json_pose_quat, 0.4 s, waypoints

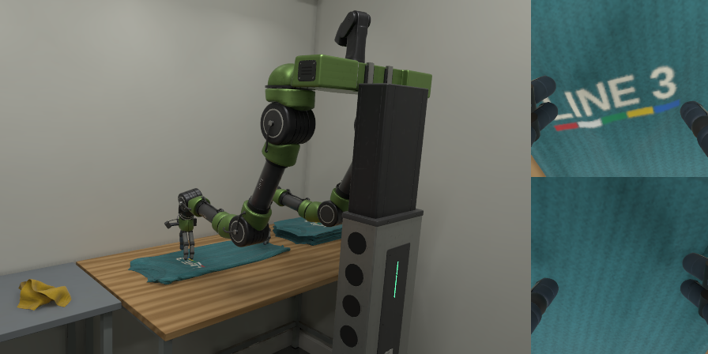R 642 -177 849, 0 0 -100, -94 -33 0, 100, tips 0 -59 146, 12 57 147, -12 57 147. L 639 195 861, -1 0 -100, 94 -33 -1, 100, tips 0 59 146, 12 -58 147, -12 -58 147. Base. Camera -807 1124 1449, 72 -67 -16, -67 -74 5
{"right": {"position": [0.642, -0.177, 0.849], "rotation": [0.002, 0.816, -0.578, 0.000], "gripper": 0.100, "thumb": [0.000, -0.059, 0.146], "index": [0.012, 0.057, 0.147], "middle": [-0.012, 0.057, 0.147]}, "left": {"position": [0.639, 0.195, 0.861], "rotation": [0.002, -0.816, -0.578, 0.002], "gripper": 0.100, "thumb": [0.000, 0.059, 0.146], "index": [0.012, -0.058, 0.147], "middle": [-0.012, -0.058, 0.147]}, "base": [0.000, 0.000, 0.000]}

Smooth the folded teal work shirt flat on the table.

{"right": {"position": [0.643, -0.175, 0.823], "rotation": [0.000, 0.816, -0.578, 0.001], "thumb": [0.000, -0.060, 0.146], "index": [0.012, 0.058, 0.146], "middle": [-0.012, 0.058, 0.147]}, "left": {"position": [0.643, 0.186, 0.828], "rotation": [-0.001, -0.819, -0.574, 0.000], "thumb": [0.000, 0.060, 0.145]}}
